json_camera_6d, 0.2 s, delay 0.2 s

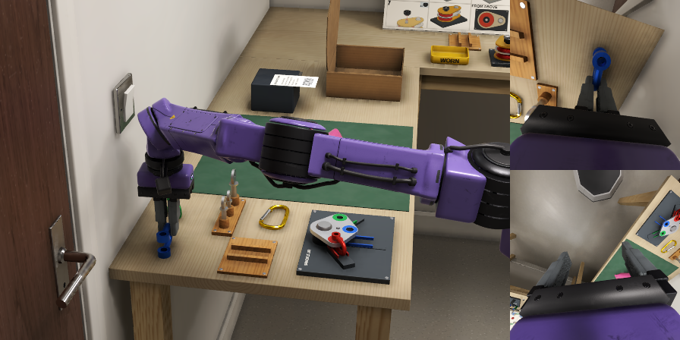R 513 -213 1516, 0 89 45, -89 21 -42, 94. L -162 106 1590, 0 89 45, -99 -5 11, 12. Camera 839, 0 -89 -45
{"right": {"position": [0.513, -0.213, 1.516], "rotation": [0.465, 0.395, -0.792, -0.885, 0.209, -0.416], "gripper": 0.094}, "left": {"position": [-0.162, 0.106, 1.590], "rotation": [-0.119, 0.447, -0.887, -0.993, -0.051, 0.108], "gripper": 0.012}}

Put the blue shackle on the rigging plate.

{"right": {"position": [0.513, -0.213, 1.516], "rotation": [0.465, 0.395, -0.792, -0.885, 0.209, -0.416], "gripper": 0.094}, "left": {"position": [-0.162, 0.084, 1.580], "rotation": [-0.118, 0.447, -0.887, -0.993, -0.051, 0.107], "gripper": 0.000}}
